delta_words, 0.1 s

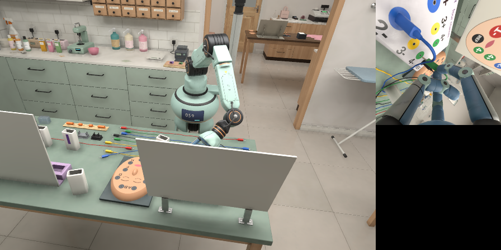R 37 639 728, -69 55 -47, -42 -83 -36, 12, tips 0 29 102, 7 1 142, -6 1 142. Base. Camera 755, 2 54 84, 100 -4 0

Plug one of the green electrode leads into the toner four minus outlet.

R near 1 tipaway 0 close 3t500500500i490500495m512498494 B500500500
